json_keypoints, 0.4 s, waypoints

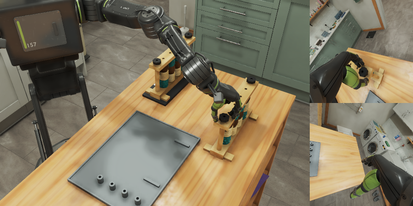R 580 -180 341, 0 0 -100, 100 0 0, 96, tips 15 -12 123, 21 106 124, 4 106 125, -13 107 122, -28 104 102. L 633 491 185, 1 0 -100, -1 -100 0, 44, tips 15 -17 125, 24 -76 125, 6 -76 126, -10 -40 66, -22 -40 59. Base. Camera 1302 26 938, -71 24 -66, 34 94 -2
{"right": {"points": [579.9, -179.8, 461.1, 521.6, -179.9, 341.3, 637.6, -179.9, 341.0], "thumb": [14.9, -12.0, 123.1], "index": [21.1, 105.6, 124.2], "middle": [3.9, 106.3, 125.3], "ring": [-12.5, 106.7, 121.6], "little": [-28.2, 104.3, 102.2]}, "left": {"points": [632.1, 491.2, 305.1, 632.7, 459.1, 185.1, 633.0, 522.9, 185.0], "thumb": [15.4, -17.3, 124.5], "index": [23.9, -75.8, 125.3], "middle": [6.2, -76.4, 125.7], "ring": [-9.7, -39.8, 66.0], "little": [-21.7, -39.6, 59.1]}, "base": [0.0, 0.0, 0.000]}

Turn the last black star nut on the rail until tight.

{"right": {"points": [580.3, -179.4, 461.0, 521.8, -179.6, 341.2, 637.8, -179.6, 340.8]}, "left": {"points": [632.3, 491.4, 304.7, 633.0, 465.1, 184.7, 632.8, 517.1, 184.6], "thumb": [15.5, -23.3, 124.5], "index": [23.9, -69.8, 125.3], "middle": [6.2, -69.1, 125.7], "ring": [-9.8, -39.9, 66.0], "little": [-21.6, -39.6, 59.2]}}
